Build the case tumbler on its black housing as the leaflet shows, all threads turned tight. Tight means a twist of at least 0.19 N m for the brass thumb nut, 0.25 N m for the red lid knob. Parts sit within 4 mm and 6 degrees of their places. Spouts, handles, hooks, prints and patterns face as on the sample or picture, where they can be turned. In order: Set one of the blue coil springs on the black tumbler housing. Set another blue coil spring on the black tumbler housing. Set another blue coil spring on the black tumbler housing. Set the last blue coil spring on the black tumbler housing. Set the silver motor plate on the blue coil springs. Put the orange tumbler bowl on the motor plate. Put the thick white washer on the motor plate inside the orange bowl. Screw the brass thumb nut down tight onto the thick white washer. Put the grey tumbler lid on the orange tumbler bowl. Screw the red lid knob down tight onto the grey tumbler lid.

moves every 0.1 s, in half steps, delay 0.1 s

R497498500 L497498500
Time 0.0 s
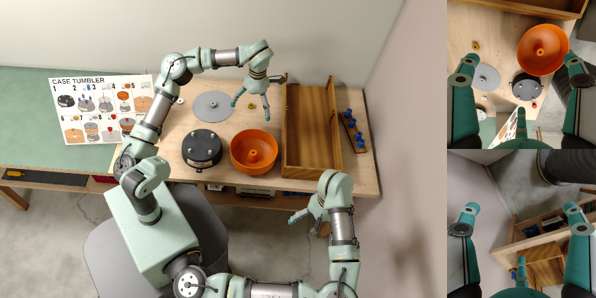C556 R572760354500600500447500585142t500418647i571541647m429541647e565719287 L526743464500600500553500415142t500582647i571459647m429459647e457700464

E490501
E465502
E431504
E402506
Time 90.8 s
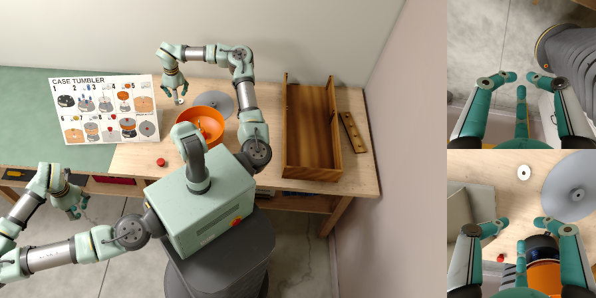C556 R445775503500600500593500464049t500467647i528516647m472516647e513711485 L369775370500600500576501565019t500518647i515491647m485491646e348721304

hold
hold
R503512514
R500528530
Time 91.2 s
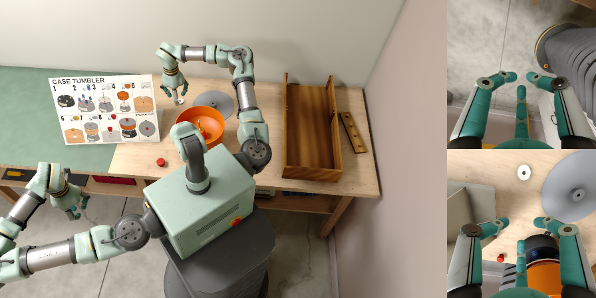C556 R445775503500600500593500464049t500467647i528516647m472516647e513711485 L369775370500600499576501565019t500518647i515491647m485491646e348721304

R499552552
R497568566
R498576575
R498576575
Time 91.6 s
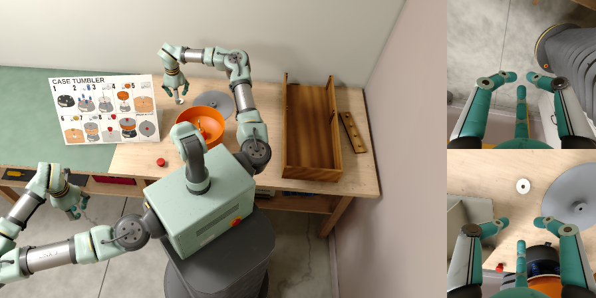C556 R444784512500600500593500464049t500467647i528516647m472516647e510716486 L369775370500600500576501565019t500518647i515491647m485491646e348721304

R500564565
R499552552
R500534535
R500522524
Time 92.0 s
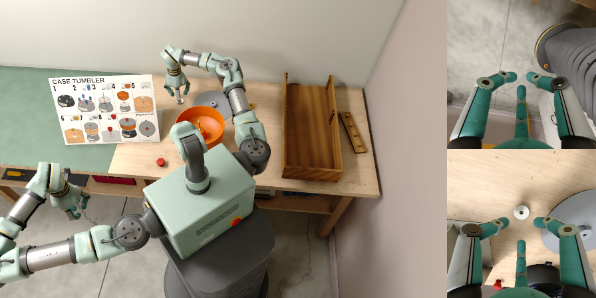C556 R443796523500600500593500464049t500467647i528516647m472516647e503725485 L369775370500600499576501565019t500518647i515491647m485491646e348721304

R501510513
R501506507500502500500
hold
hold
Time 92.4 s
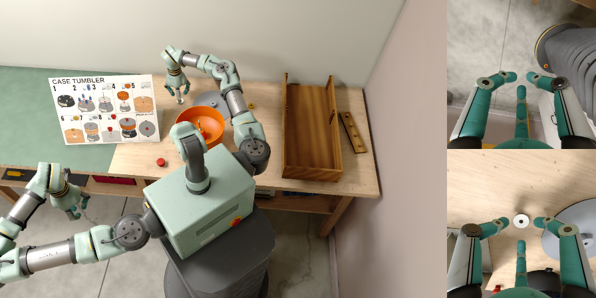C556 R443798526500600500593500463049t500467647i528516647m472516647e500727485 L369775370500600500576501565019t500518647i515491647m485491646e348721304

hold
R503508499t500501500i499499500m501500500
R502520501501500503500t500505499i493496498m507496498
R502532501t500501500i499499500m501500500
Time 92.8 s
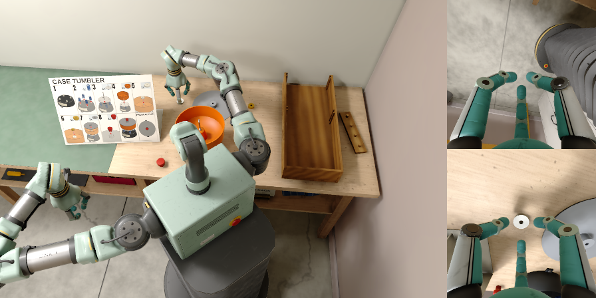C556 R443799526500600500593500463048t500468647i527516647m472516647e499728485 L369775370500600500576501565019t500518647i515491647m485491646e348721304

R502534501
R504528500
R503518497
R503508497
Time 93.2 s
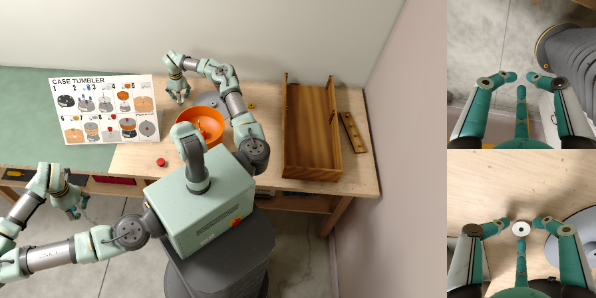C556 R443805527499600500593501463045t500469646i526515647m473516647e499732485 L369775370500600499576501565019t500518647i515491647m485491646e348721304

hold
hold
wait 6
R503496497500498500500t500505500i496498500m504497500
hold
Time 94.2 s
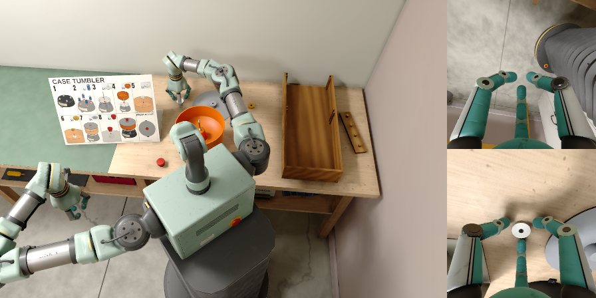C556 R443806526499600500593501463046t500469646i526515647m473516647e499732485 L369775370500600500576501565019t500518647i515491647m485491646e348721304

R503498497500496500500t500505500i495498500m504497500
Rt500505500i495498500m505498500
R503498499500496500500t500505500i496497500m505498500
R503498499500496500500t500505500i496497500m505498500
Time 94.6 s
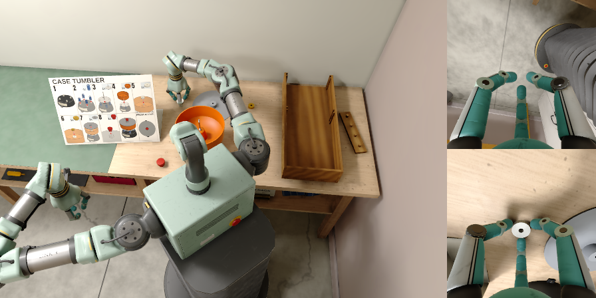C556 R443806526499600500594501465035t500475646i522513647m477513647e499732485 L369775370500600500576501565019t500518647i515491647m485491646e348721304

R503496499500496500500t500505500i496497500m505497500
R503494497t500501499i498499499m502498499
R503484497500502500500t500505498i493496497m507495497
R503472497500508500500t500509496i488494494m512493494
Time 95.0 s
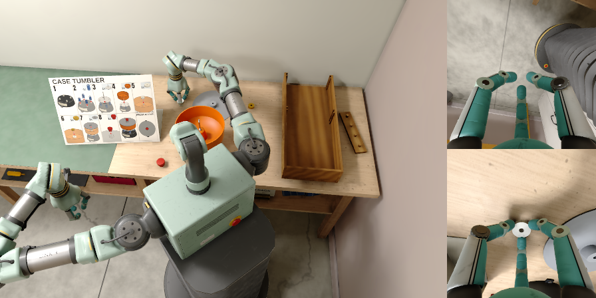C556 R443806526500600500594500467029t500478647i519511647m480512648e499732485 L369775370500600500576501565019t500518647i515491647m485491646e348721304

R503450499t500510496i487493494m513492493
R503430497i488494494
R503406493
R505392485
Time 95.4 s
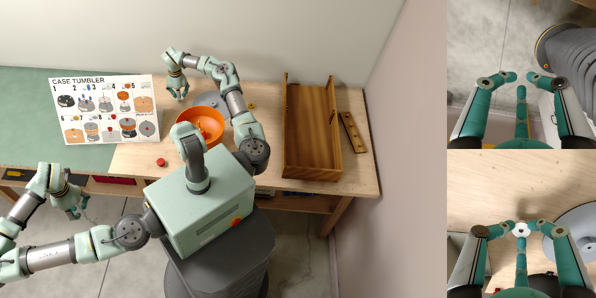C556 R443799526500600500593500463027t500479646i518510646m481511647e500728485 L369775370500600499576501565019t500518647i515491647m485491646e348721304

R507382464
R513382440
R518392414
R523404397
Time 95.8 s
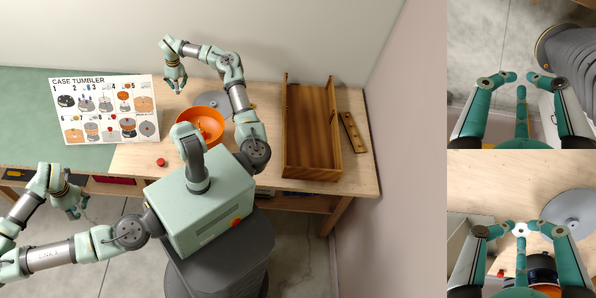C556 R444780521500600500593501463027t500479646i518510646m481511646e505715485 L369775370500600499576501565019t500518647i515491647m485491646e348721304

R527418383
R531426378
R537434376
R543438377
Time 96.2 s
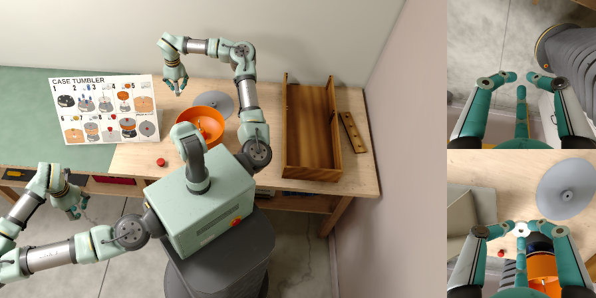C556 R448764502499600501593501463027t500479646i518510646m481511646e517705484 L369775370500600500576501565019t500518647i515491647m485491646e348721304

R551440378
R559442380
R565442382
R567446385
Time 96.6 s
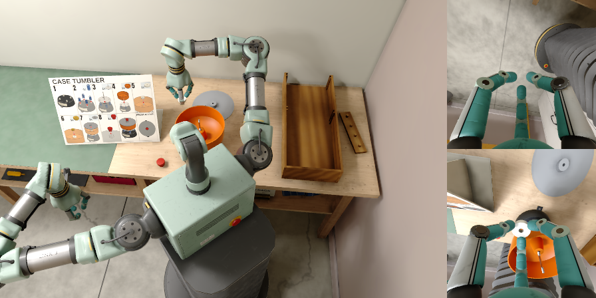C556 R456754481499600501593501463027t500479646i518510646m481511646e527698482 L369775370500600500576501565019t500518647i515491647m485491646e348721304

R567454396
R563466410499502497500
R554480426
R543494440
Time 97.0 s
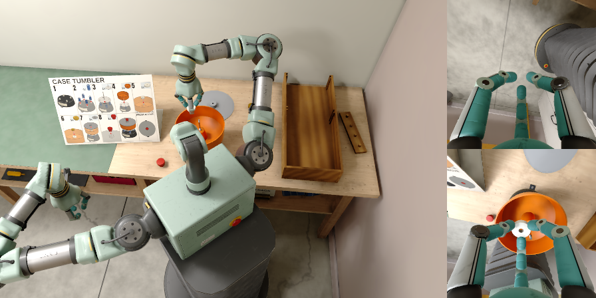C556 R467746463500600501593501463027t500479646i518510646m481511646e535694479 L369775370500600500576501565019t500518647i515491647m485491646e348721304

R530506461
R519512478
R508512491
R504508495
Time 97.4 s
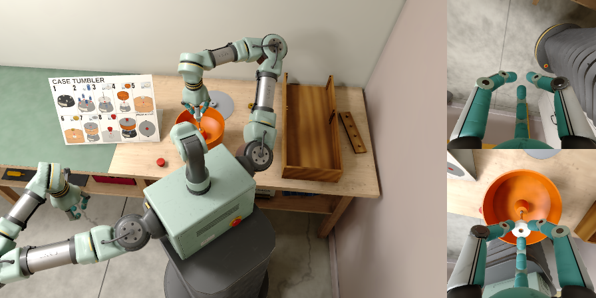C556 R473746455501600501593500463027t500479646i518510646m481511646e538694479 L369775370500600500576501565019t500518647i515491647m485491646e348721304

hold
hold
hold
R502506501499500502500
R500514500
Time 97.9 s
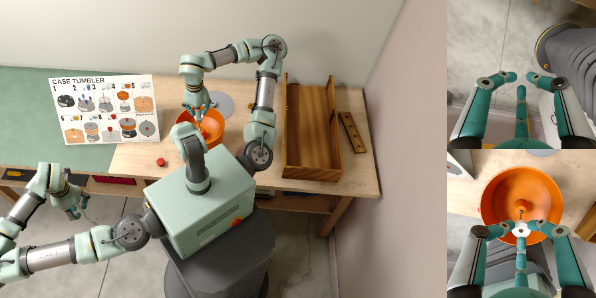C556 R473747454501600500593500463027t500479646i518510646m481511646e538695479 L369775370500600499576501565019t500518647i515491647m485491646e348721304

R500520500
R503524499
R503530499t500510496i489495495
R503538499
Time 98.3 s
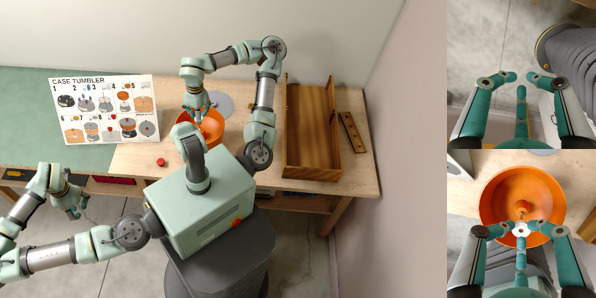C556 R473751454500600500593500463027t500479646i518510646m481511646e538697480 L369775370500600500576501565019t500518647i515491647m485491646e348721304

R503550499
R503562499
R503562499
R503554499
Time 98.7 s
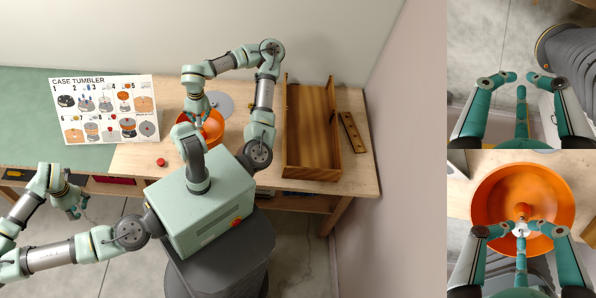C556 R473759454500600500593500463027t500479646i518510646m481511646e538702482 L369775370500600500576501565019t500518647i515491647m485491646e348721304

R503538499
R501524498
hold
R503502499
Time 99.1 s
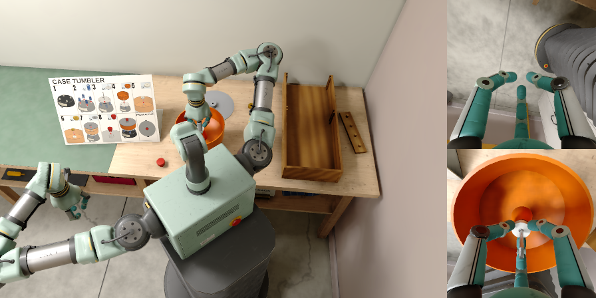C556 R473767454500600500593500463027t500479646i518510646m481511646e537707483 L369775370500600499576501565019t500518647i515491647m485491646e348721304

R503500499
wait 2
R503500499500498500500t500505498i494497498m506496497
R503500499500496500500t500499500i500499500m501500500
Rt500498500i501501500m499501500
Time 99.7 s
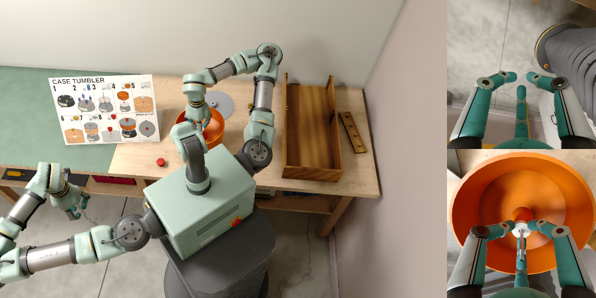C556 R473768454500600500593500463027t500479646i518510646m481511646e537707483 L369775370500600500576501565019t500518647i515491647m485491646e348721304

R503498499t500497500i502501500m498501500
R503486499t500497500i503502500m497502500
R503470499500502500500t500493500i507504500m494503500
R503444499
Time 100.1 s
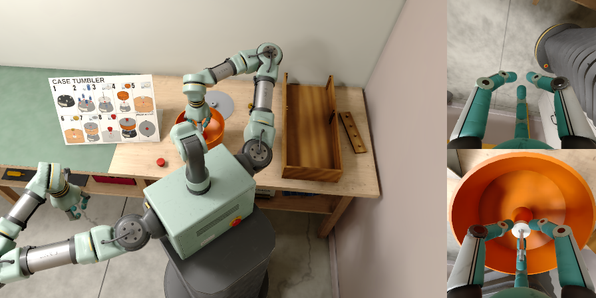C556 R473767455500600500593500464033t500476646i520511646m478513647e537707483 L369775370500600499576501565019t500518647i515491647m485491646e348721304

R503424499
R507404510500496500500
R517398527500490500500
R536426564500476500500
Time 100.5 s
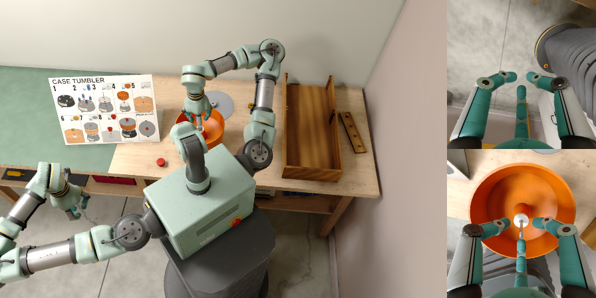C556 R473756455500600500593500464045t500470646i526515646m474515647e538701481 L369775370500600499576501565019t500518647i515491647m485491646e348721304

R556468597500462500500
R571518618500454500500
R578548621500452500500
R580566616500452500500
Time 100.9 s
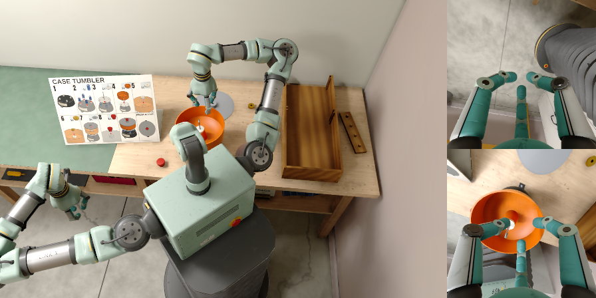C556 R480748469500600500598500482045t500470646i527515646m473515647e550699477 L369775370500600500576500565019t500518647i515491647m485491646e348721304

R583574610502452501500
R586576603502450501500
R590578598503450499500
R597578593503452499500
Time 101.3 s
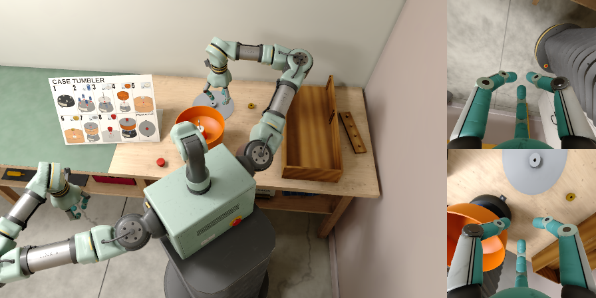C556 R495760489499600499599501510045t500470646i527515646m473515647e564708475 L369775371500600499576501565019t500518647i515491647m485491646e348721304

R600578590503452499500e548540480
R602582582502454501500e547538477
R598584576502456501500
R588586563502462501500
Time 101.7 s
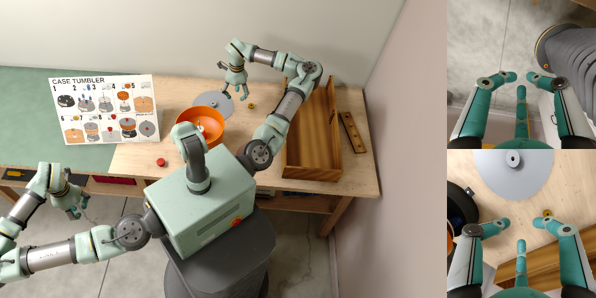C556 R512775506500600499592501538045t500470646i527515646m473515647e573716471 L370774371500600500576501565019t500518647i515491647m485491646e348721304

R574584550503468499500
R553576534501478498500
R534564522501486498500
R518548510500492500500
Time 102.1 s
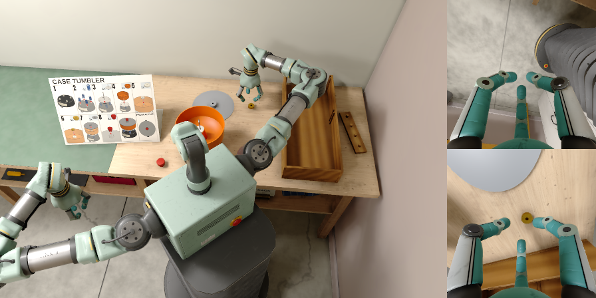C556 R525790516500600499583501556045t500470646i527515646m473515647e578722469 L370774371500600499576501565019t500518647i515491647m485491646e348721304

R507532503502496501500
R503518499
R501508498
hold
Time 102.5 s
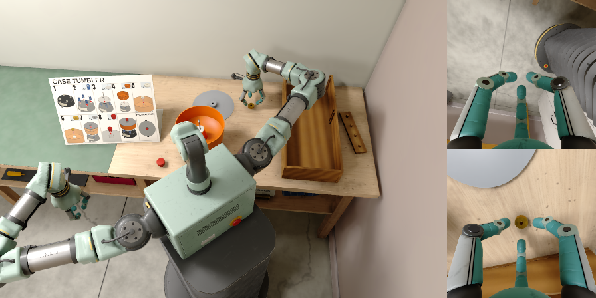C556 R528798517500600499581501559045t500470646i527515646m473515647e578724469 L370774371500600499576501565019t500518647i515491647m485491646e348721304

R501498498
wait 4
R499496497
hold
hold
R502508496t500502499i498499499m503499499
R502520495t500505499i493496498m507496498
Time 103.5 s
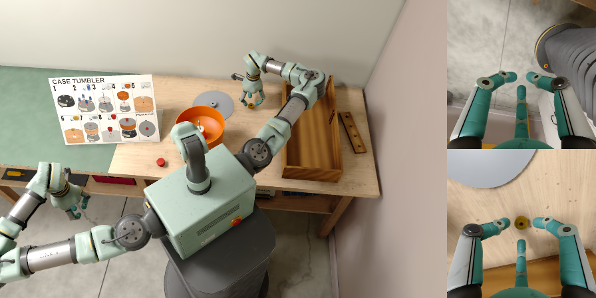C556 R528798517500600500581500559045t500470646i527515646m473515647e577725469 L370774371500600499576501565019t500518647i515491647m485491646e348721304

R504532495501500498500t500501500i498499500m502499500
R502534496t500504499i495497498m505497498
R501528498t500499501i502501501m498501501
R501516498
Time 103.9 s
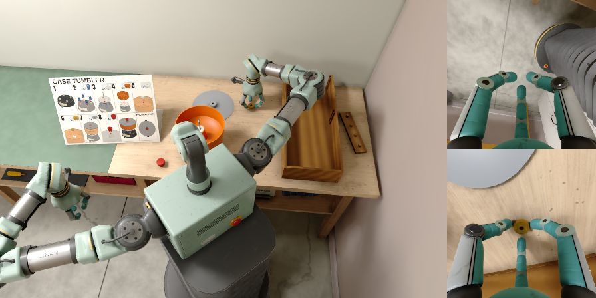C556 R528804517500600500581500559035t500473645i522512645m478513645e577726469 L370774371500600499576501565019t500518647i515491647m485491646e348721304

R501506498
hold
hold
hold
R501496498500498500500t500505500i496498500m504498500
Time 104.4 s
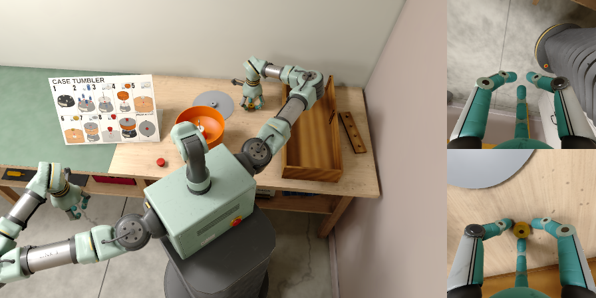C556 R528806517500600500581500559040t500472647i524514646m476514646e577727470 L370774371500600499576501565019t500518647i515491647m485491646e348721304

hold
R501496498500496500500t500505500m504498500
Rt500505500i496498500m504498500
R499498497500496500500t500505500i496498500m504498500
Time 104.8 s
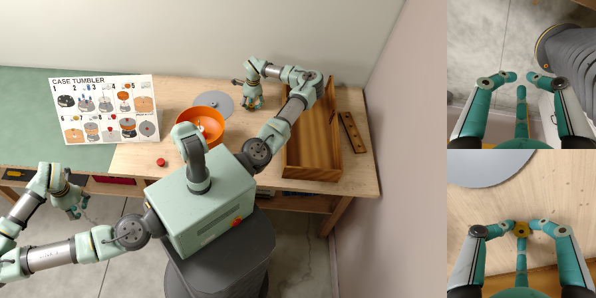C556 R528805517500600500580500560031t500477647i521512646m480512646e577727470 L370774371500600499576501565019t500518647i515491647m485491646e348721304

Rt500505500m504497500
R501498498500496500500t500500499i496498500m500499500
R501496498t500506498i493496497m507495497
R501484498500502500500t500512494i486492492m515491492
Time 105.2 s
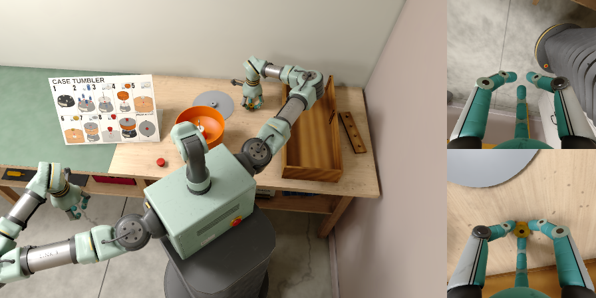C556 R528805517500600500579500562026t500479647i518511647m481511647e577727470 L370774371500600499576501565019t500518647i515491647m485491646e348721304

R501470498500508500500t500515493i484490491m518490490
R501446498t500512495i488492494m514492493
R499428497t500511495i489492494
R496404494502498501500t500513495i487491493m515491492
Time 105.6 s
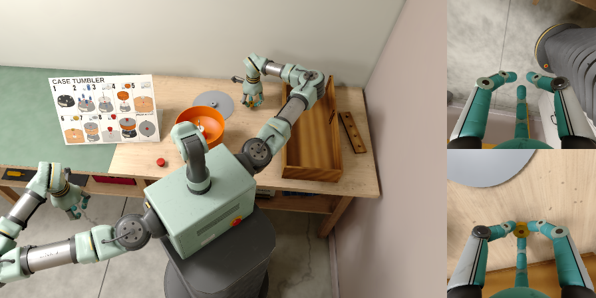C556 R528800517500600500581500559023t500481646i517510646m483511646e577726469 L370774371500600499576501565019t500518647i515491647m485491646e348721304

R490388487500490500500t500514493i485490491m517490490
R475378467500474500500t500516492i483489489m519488489e500462496
R457380448500458500500e495454498
R438390427500440500500
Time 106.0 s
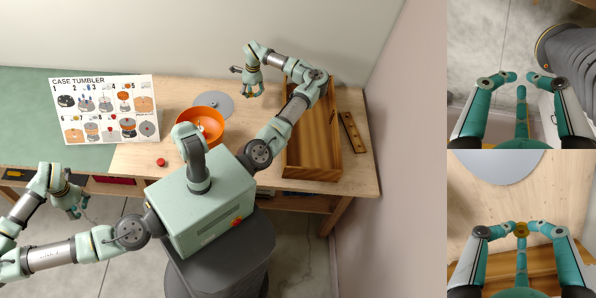C556 R525781514500600500575500566023t500481646i516510646m483511646e579721468 L370774371500600499576501565019t500518647i515491647m485491646e348721304

R428404414500430500500i483489490
R420418404498420499500
R415430400498416499500
R411436398500412500500
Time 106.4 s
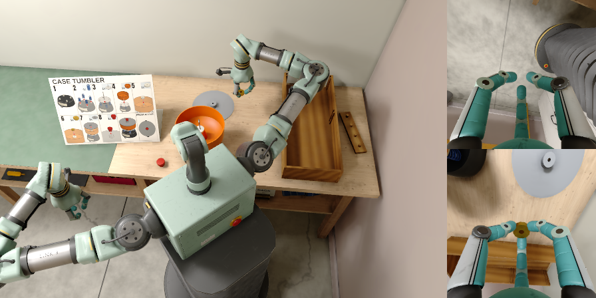C556 R513765499500600500540500591023t500481646i516510645m483510646e577714468 L370775371500600499576501565019t500518647i515491647m485491646e348721304

R412440396500412500500
R410440395500412500500
R410442395498412499500e427432518
R410442395497412501500i484488490m518488489
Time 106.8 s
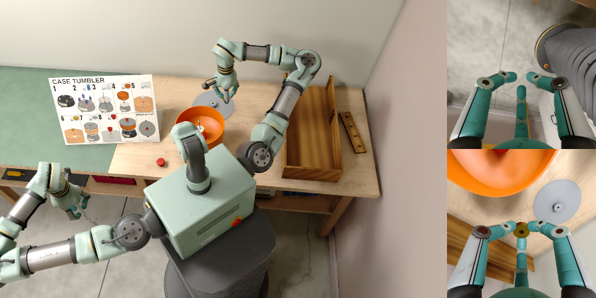C556 R497755482501600501488499599023t500481646i516510645m483510646e568704471 L370774371500600499576501565019t500518647i515491647m485491646e348721304

R412446396497412501500
R416452402499418502500
R425464413499426502500
R438480427497440501500
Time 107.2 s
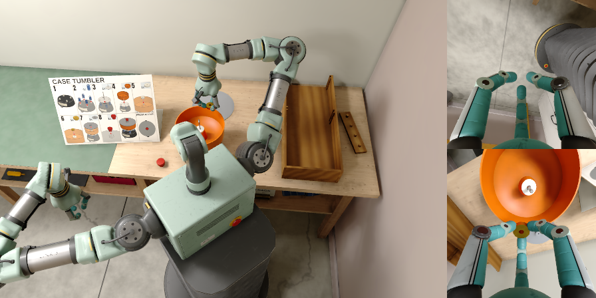C556 R482746464500600501440499580023t500481646i517510645m483510646e553692473 L369775370500600499576501565019t500518647i515491647m485491646e348721304

R452494444497452501500
R470508463497468501500
R484512478499482502500
R496512489499492502500
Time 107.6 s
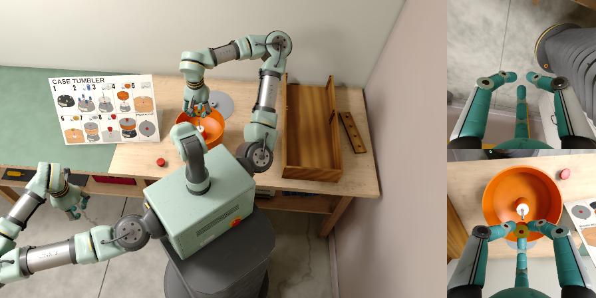C556 R473745455500600500420500561023t500481646i517510645m483510646e541688475 L369775370500600500576501565019t500518647i515491647m485491646e348721304

R500508496
hold
hold
hold
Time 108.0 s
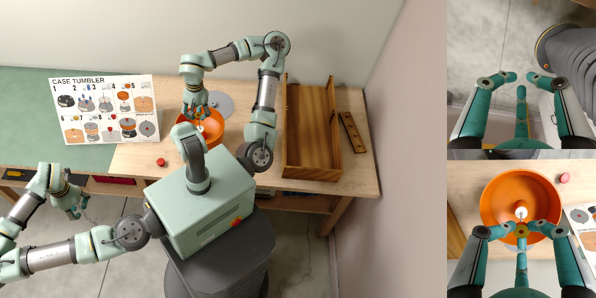C556 R473747454500600500419500559023t500481646i517510645m483510646e540689476 L369775370500600500576501565019t500518647i515491647m485491646e348721304

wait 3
R504498500i484488491m517487490
hold
hold
R504500500501484498500
R504506502501470498500
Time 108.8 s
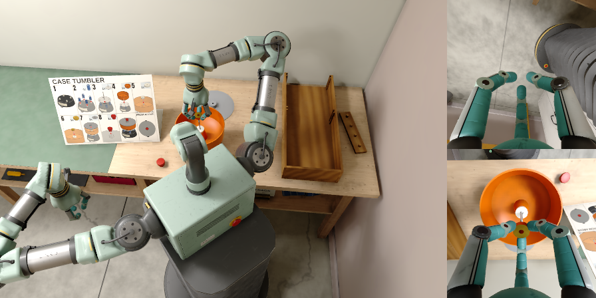C556 R473747454500600500419500559023t500481646i517510646m483510646e540689476 L369775370500600500576501565019t500518647i515491647m485491646e348721304

R502518501501458498500
R503530499500458500500
R503528499500468500500
R503520499
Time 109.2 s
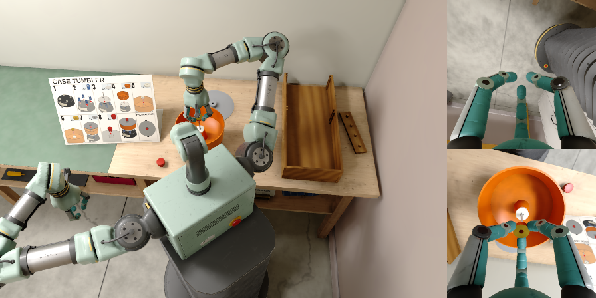C556 R473751454501600500408501538023t500481646i517510646m483510646e540690476 L369775370500600500576501565019t500518647i515491647m485491646e348721304

R503508499
Rt500514494i487489493m514489492
R503500499t500511495i490490495m511490494
Rt500512495
